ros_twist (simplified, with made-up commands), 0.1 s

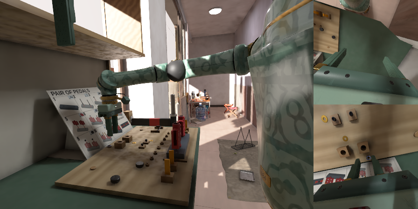R 648 -222 880, -2 0 -100, 4 100 0, 33. L 460 268 1141, 0 0 -100, 0 100 0, 110. Base. Camera 299 397 1078, 24 -96 -13, -97 -24 -5

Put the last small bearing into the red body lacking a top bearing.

right_twist: {linear: {x: 0.030, y: 0.015, z: -0.066}, angular: {x: 0.00, y: 0.00, z: 0.00}}
right_gripper: {position: 0.033}
left_twist: {linear: {x: 0.000, y: 0.000, z: 0.000}, angular: {x: 0.00, y: 0.00, z: 0.00}}
left_gripper: {position: 0.110}
cmd_vel: {linear: {x: 0.000, y: 0.000}, angular: {z: 0.00}}
